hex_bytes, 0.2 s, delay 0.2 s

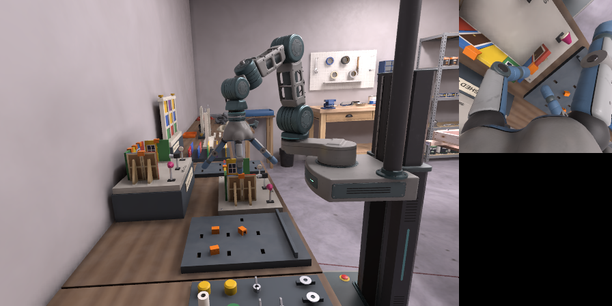R 22 266 858, 2 100 -2, 2 -2 -100, 36, tips 0 -27 157, 121 0 141, 0 28 157, -119 0 143. Base. Camera 402, -1 24 97, 100 5 0

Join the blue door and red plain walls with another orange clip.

70E9F98B181287D7E5C56800800800800800800800800800800800800800800800
